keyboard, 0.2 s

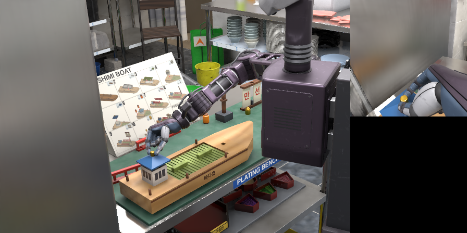R -115 688 1255, -30 65 -69, -93 -3 37, 3, tips 13 28 104, 13 50 106, 6 38 53, -8 35 47, -18 35 43. Base. Camera 1673, -3 42 91, 100 7 0

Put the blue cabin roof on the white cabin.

> f5 x3
